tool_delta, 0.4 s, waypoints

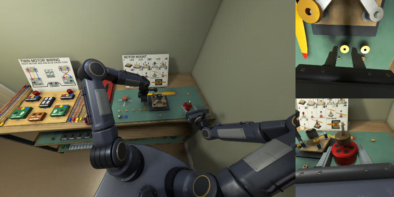R 276 584 388, -26 26 93, 96 0 27, 57. L -29 671 488, 0 100 0, 2 0 -100, 34. Base. Head 20 52. Camera 716, 0 79 62, 100 0 0

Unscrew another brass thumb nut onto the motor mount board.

R500500500500500500490 L522504434500500575500 E499500
